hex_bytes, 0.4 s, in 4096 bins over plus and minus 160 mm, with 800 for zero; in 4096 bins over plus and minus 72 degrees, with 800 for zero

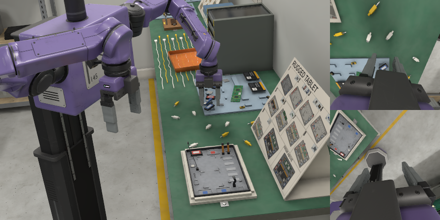R -148 549 1023, 0 100 0, -49 0 -87, 94. L 104 802 1570, 0 100 -1, -99 0 13, 48. Base. Camera 882, -4 46 88, 100 8 0

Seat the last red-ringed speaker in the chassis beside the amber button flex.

8008008008008008000002CE84881D7FD7F787F7CD800800800
